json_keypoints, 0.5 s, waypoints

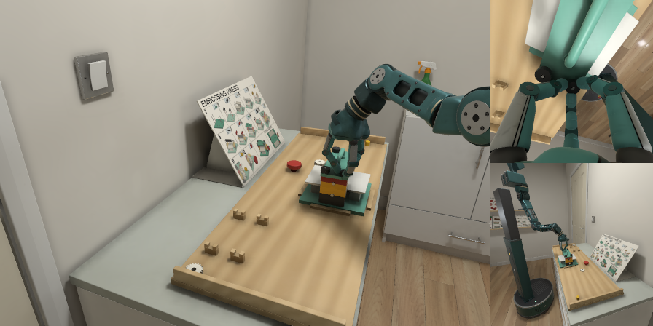R 202 -450 134, 0 0 -100, -81 59 0, 16, tips 0 -15 151, 16 9 152, -14 8 151. Base. Camera 569 314 528, -13 -90 -42, -99 14 -1
{"arm": {"points": [202.5, -449.7, 254.0, 216.7, -460.7, 134.0, 187.5, -439.4, 134.1], "thumb": [0.0, -14.9, 150.8], "index": [16.1, 9.3, 151.7], "middle": [-13.6, 7.9, 150.7]}, "base": [0.0, 0.0, 0.000]}

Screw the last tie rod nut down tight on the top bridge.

{"arm": {"points": [200.4, -449.5, 254.7, 207.5, -466.4, 134.9, 193.6, -434.5, 134.6], "thumb": [0.0, 9.1, 135.3], "index": [-16.1, -9.0, 127.6], "middle": [17.4, -10.0, 126.3]}}
